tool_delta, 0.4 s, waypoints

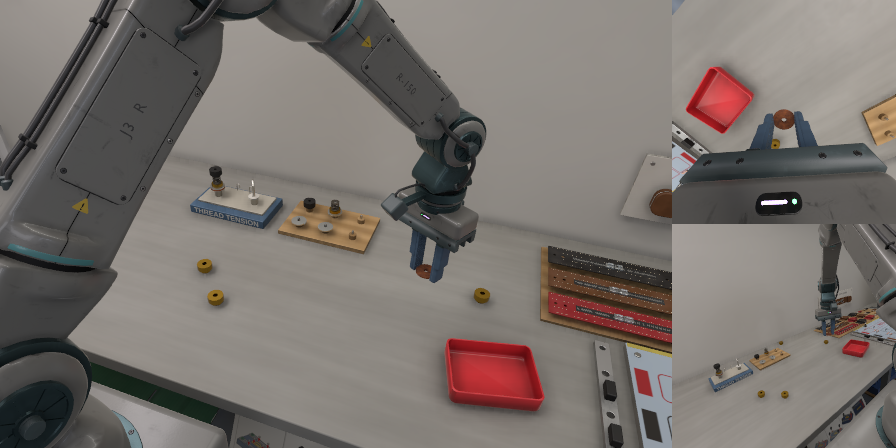R 154 488 567, 0 100 -1, -66 0 75, 29. Base. Camera 1435, 2 58 81, 100 -3 0

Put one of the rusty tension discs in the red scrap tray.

R491356517500500536494 B500500500
